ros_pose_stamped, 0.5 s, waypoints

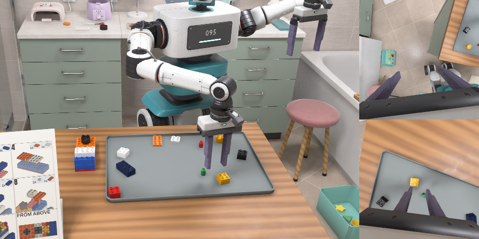R 587 -241 67, -1 1 -100, -15 -99 0, 44. L 364 288 297, 0 0 -100, 0 -100 0, 128. Base. Camera 1511 -936 838, -75 45 -48, 49 87 5
right_pose: {position: {x: 0.5872, y: -0.2411, z: 0.0670}, orientation: {x: -0.997, y: 0.076, z: 0.006, w: 0.003}}
right_gripper: {position: 0.0442}
left_pose: {position: {x: 0.3639, y: 0.2881, z: 0.2966}, orientation: {x: -1.000, y: 0.000, z: -0.001, w: 0.000}}
left_gripper: {position: 0.1280}
base: {forward: 0.0000, left: 0.0000, turn_left: 0.000}

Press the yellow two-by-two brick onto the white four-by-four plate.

right_pose: {position: {x: 0.6097, y: -0.2217, z: 0.0530}, orientation: {x: -0.997, y: 0.075, z: 0.000, w: 0.003}}
left_pose: {position: {x: 0.3638, y: 0.2881, z: 0.2955}, orientation: {x: -1.000, y: 0.000, z: 0.000, w: 0.000}}
base: {forward: -0.0004, left: 0.0000, turn_left: 0.000}
